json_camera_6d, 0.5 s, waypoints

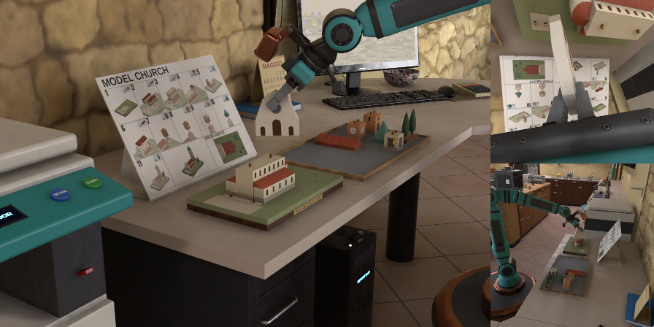R 65 -138 1504, -64 67 37, -21 31 -93, 14. Camera 535, -1 -95 -31
{"arm": {"position": [0.065, -0.138, 1.504], "rotation": [0.734, 0.677, 0.055, -0.213, 0.307, -0.928], "gripper": 0.014}}

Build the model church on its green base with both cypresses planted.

{"arm": {"position": [-0.012, -0.087, 1.359], "rotation": [0.592, 0.790, -0.161, -0.564, 0.264, -0.782], "gripper": 0.000}}
